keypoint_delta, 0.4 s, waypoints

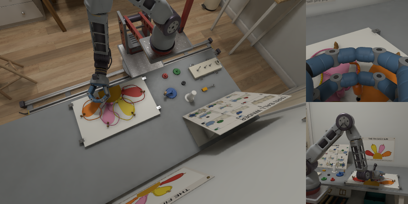R -229 707 242, -5 31 -95, -100 0 5, 0, tips 18 -6 132, 18 4 132, -18 7 132, -18 -6 131. Base. Camera 790, 8 94 34, 100 -9 0

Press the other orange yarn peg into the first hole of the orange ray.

R500504500t500507495i500488493m500489493r500509495
